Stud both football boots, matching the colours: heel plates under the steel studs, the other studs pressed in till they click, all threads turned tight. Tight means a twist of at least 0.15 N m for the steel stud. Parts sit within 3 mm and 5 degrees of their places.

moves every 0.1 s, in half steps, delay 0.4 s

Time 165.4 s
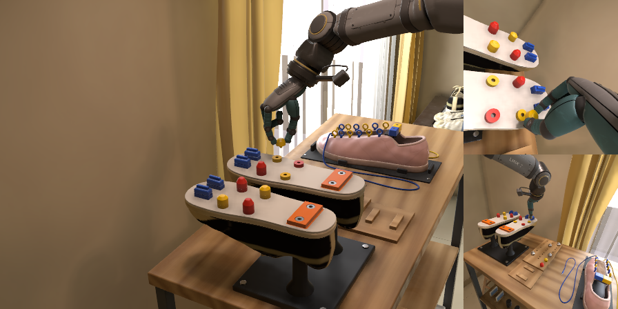C525 R516602485501600500403501476006t517526604i513552605m506538553e594538440

Rt499512496i502488496
R500500500502500501500t499513496i502487496
R500504500504500502500
R498508499t500513496
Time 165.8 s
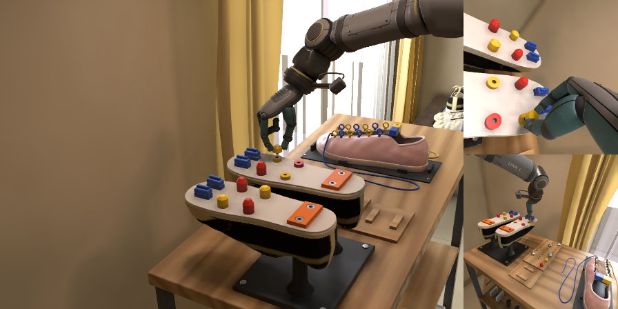C525 R514604484501600500403501476006t516526604i513552605m506538553e592538439

R498510499504500502500t500514496i502486495
R500512500i502485495
R500512500t500514495
R502510501i503484494
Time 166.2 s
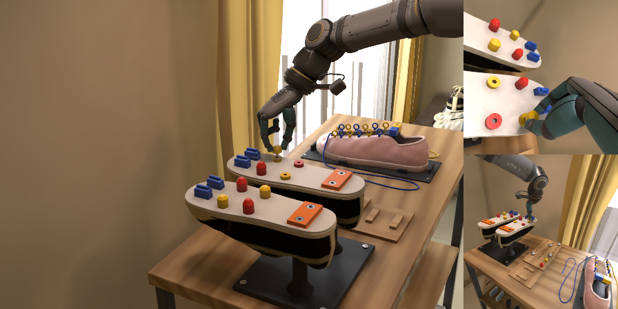C525 R514604483500600501403500476006t514526604i513552605m506538553e593538439

Rt500515495
Ri503484494
Rt501516495
Rt501517494i503483493
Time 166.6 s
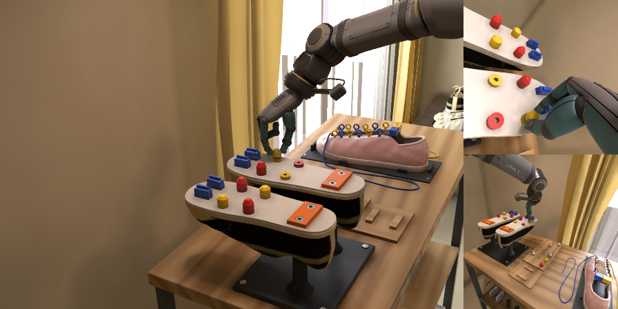C525 R514606483499600502403500476006t514526604i513552605m506538553e593538438

hold
Rt501521492i503478491
R500504500t504533483i505468481m500500501
R501508498t506539476i507462474
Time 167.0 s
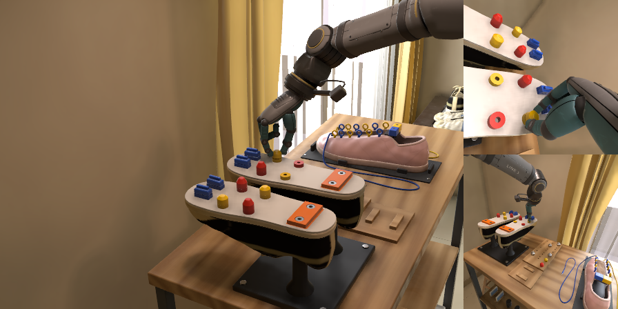C525 R514606483499600502403500476006t514526604i514551605m506538553e593538438

R503512499t506541474i508461472
R504518502i509460471m500500499
R504522502i510460471
R504528502
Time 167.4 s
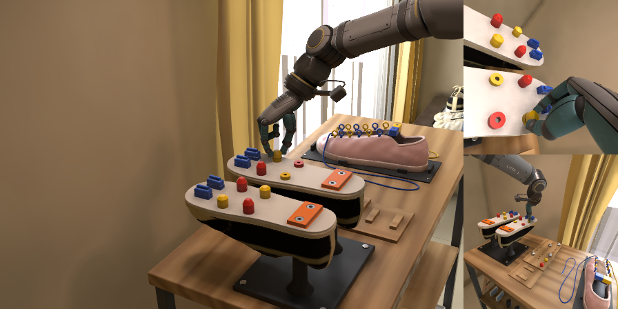C525 R514606483499600502403500476005t513527604i514551605m506538553e592538438

R504532502t507539475i510459470
R503536504
R501536503
hold
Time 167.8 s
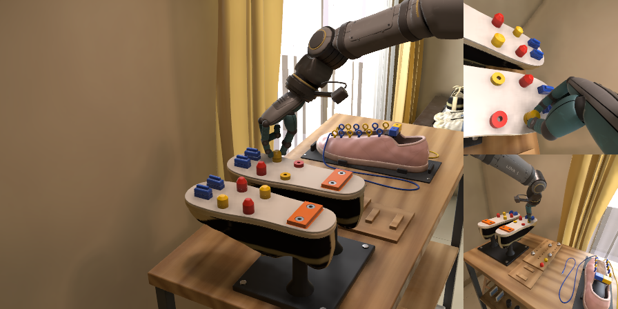C525 R515607483499600503403499476003t513529603i513552605m506538553e593538438

hold
hold
R497516501t503521491i505475490
R495502502t499500500i500499500
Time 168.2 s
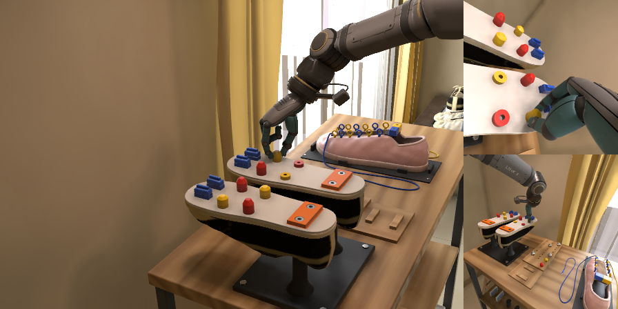C525 R515607483498600503403498476003t513530603i513554605m506538552e593538439

R495498502t500499500i500501500
R496498500t500499500i500502500
R497492501t500500499i500503500
R499484502t500500499i500503500
R510462510t500499499i500503500
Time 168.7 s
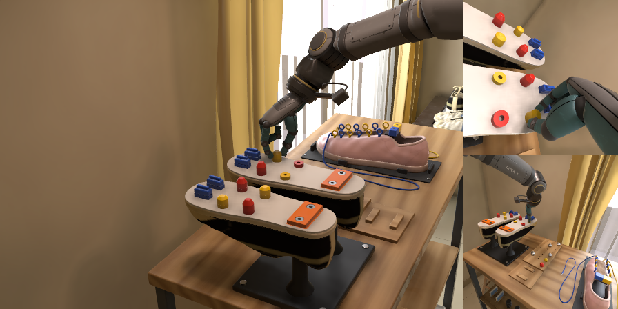C525 R515607483499600503403499476005t512528603i513554605m506538552e593538439

R528442520t500499499i500501500
R562446542t500496500m500499502
R590464561t500496501m500499506
R607500575498500499500t500496502m499499507
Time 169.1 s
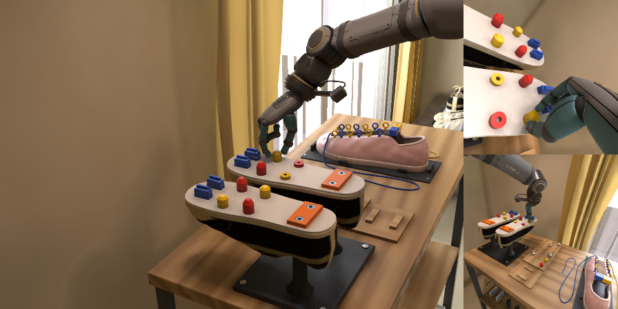C525 R514606483499600502403500476009t512525603i513557605m506538552e593538438

R611530577i500501501m499500507
R599566569i500501500m500500502
R585594557498500499500m500500502
R572616547498500499500m500500502e491528543
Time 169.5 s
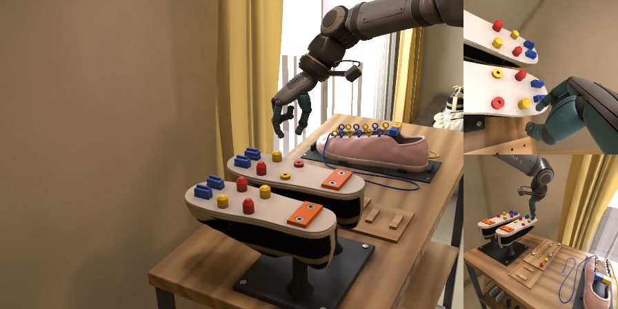C525 R524599490499600503403500476012t512522603i513558605m506536556e597535439

R563626543
R560630541498500499500
R555628536
R542616527498500499500
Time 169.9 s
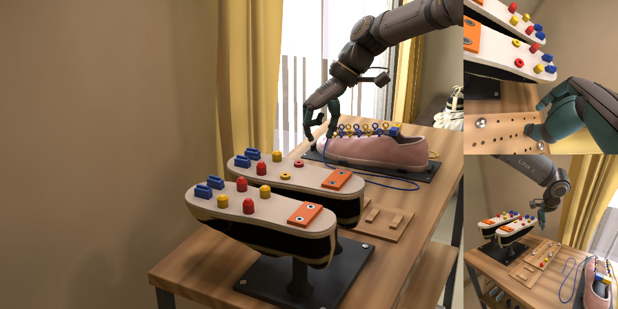C525 R539608500499600502403500476015t512520604i513559605m505536560e601535444

R529596518
R513564509
hold
hold
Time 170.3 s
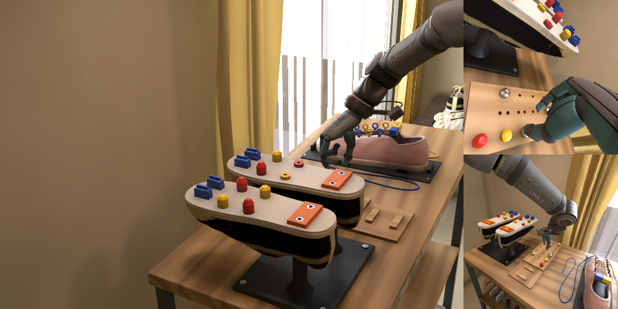C525 R548629506500600500403500476015t512520604i513559605m505536562e599541452

R500502500
hold
hold
hold
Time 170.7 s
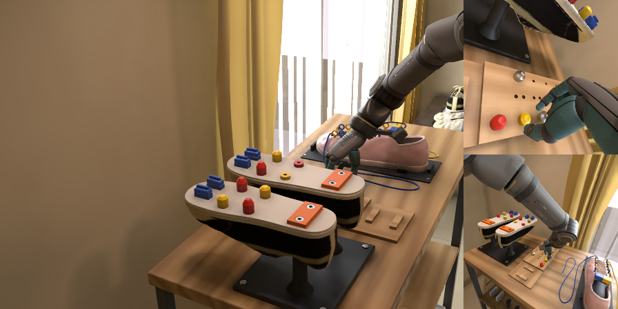C525 R551639508500600500403500476015t512520604i513559605m505536562e598547457

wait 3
R500508496
R501516494
R501524494
R502524496
R501518498
R500512500
hold
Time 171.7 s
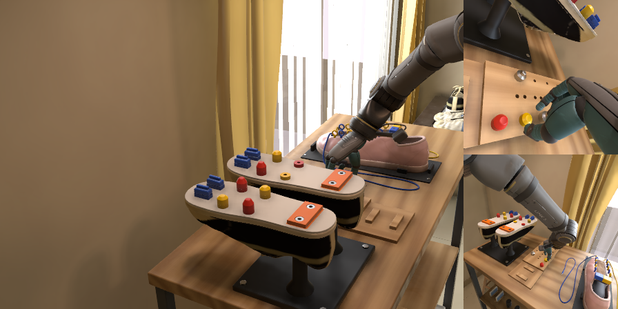C525 R551640507500600500403500476015t512520604i513559605m505536562e597547458

hold
hold
Rt501503500i500499500
Rt501505500i500496500
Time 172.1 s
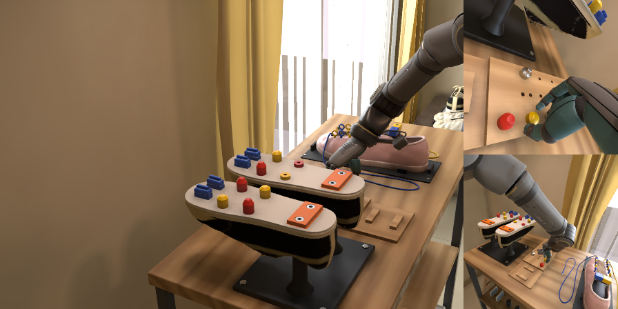C525 R551643507500600500403500476015t512520604i513559605m505536562e597548458

hold
Rt500504500
Rt500504500i500496500
hold
Rt500502500i500496500
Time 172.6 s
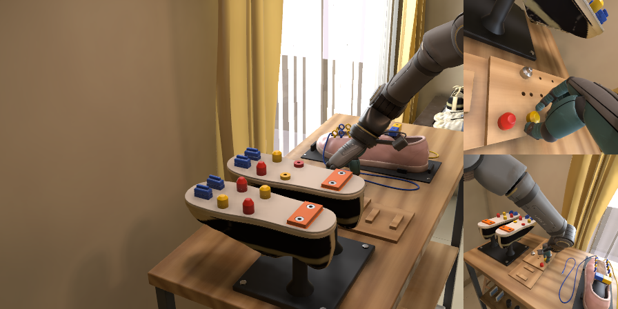C525 R551643507500600500403500476011t513523604i513557605m505536562e597549459

Rt500506498i501494498
Rt501513496i502487496m500500498
Rt502520492i503482493m500500497
hold
R502496501t502519493i503482493m500500497
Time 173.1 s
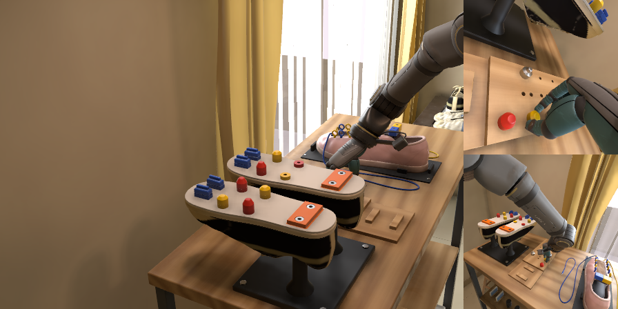C525 R551643507500600500403500476007t513526605i513555605m505536562e597548459

R500494500m500500497
R500488500
R500484500m500500497
R500474500
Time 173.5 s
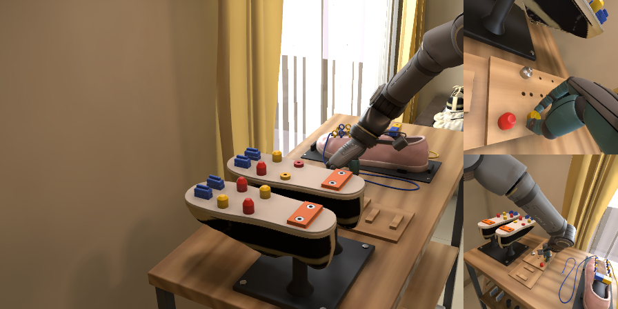C525 R551643507500600500403500476004t513528604i513553605m505536559e597549459

R500464500
R496442495m500500498
R490422490
R480398478e510454451
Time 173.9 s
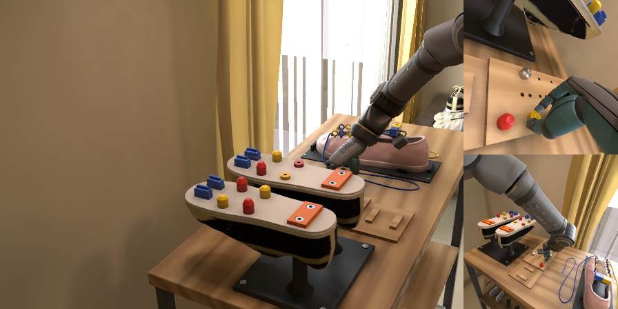C525 R551642507500600500403500476004t513528604i513553605m505536556e597548458

R470384466
R462374457m500501499
R457372452
R453374448
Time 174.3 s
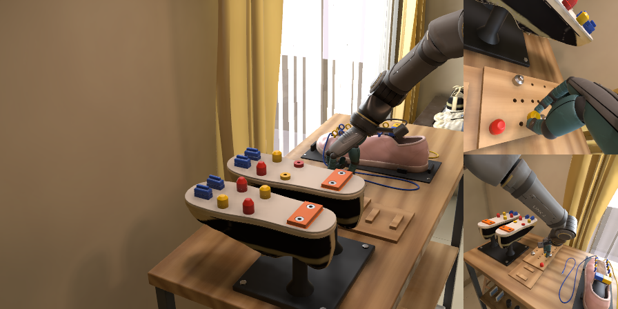C525 R550635506500600500403500476004t513528604i513553605m505537554e599544455

R450382441
R440406425
R428434410
R419464396
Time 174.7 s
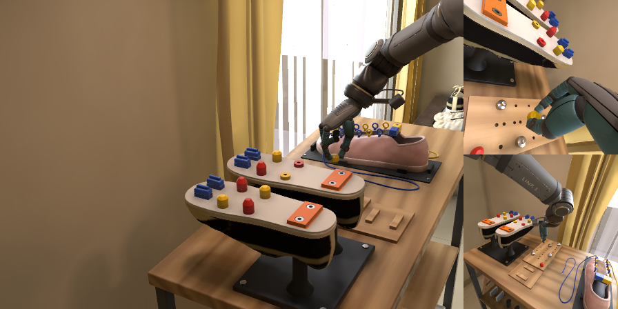C525 R545616501500600500403500476004t513528604i513553605m505537553e601536446

R413486390
R414498389
R417506392
R434522415
